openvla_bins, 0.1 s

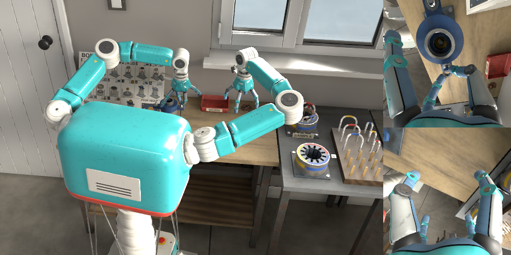R 208 -110 1699, -2 75 66, 93 26 -27, 123, tips 0 -69 122, 69 0 123, 0 68 123, -67 0 123. L -46 -115 1757, -1 75 67, -47 -59 65, 12, tips 0 13 122, 93 0 111, 0 -12 121, -92 0 111. Camera 1247, 2 -76 -65

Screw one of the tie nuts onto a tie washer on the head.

128 128 128 128 128 128 249 128 128 128 128 128 128 128 128 128 128 128 128 128 130 129 128 128 128 0 128 128 128 128 128 128 128 128 128 128 128 128
